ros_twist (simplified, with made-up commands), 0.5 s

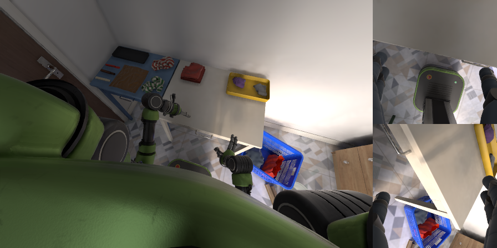R 326 -155 866, 75 1 -66, 63 -34 70, 126, tips 0 -75 145, 12 74 146, -12 74 147. L 402 184 938, 27 0 -96, 14 -99 4, 126, tips 0 75 146, 12 -74 146, -12 -74 146. Base. Camera 86 18 1610, 37 12 -92, 31 -95 0

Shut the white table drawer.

finished: true
